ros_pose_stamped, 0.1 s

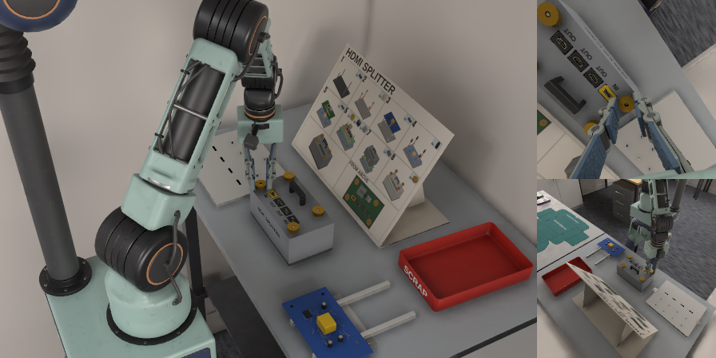R 385 314 961, 0 1 -100, -92 40 0, 23. Base. Camera -137 -770 1970, 34 69 -64, 89 -45 0
pose: {position: {x: 0.3845, y: 0.3136, z: 0.9611}, orientation: {x: -0.549, y: 0.836, z: 0.002, w: 0.003}}
gripper: {position: 0.0234}
base: {forward: 0.0000, left: 0.0000, turn_left: 0.000}

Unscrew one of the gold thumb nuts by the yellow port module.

pose: {position: {x: 0.3836, y: 0.3142, z: 0.9610}, orientation: {x: -0.745, y: 0.667, z: 0.003, w: 0.003}}
gripper: {position: 0.0191}
base: {forward: -0.0002, left: -0.0001, turn_left: 0.000}
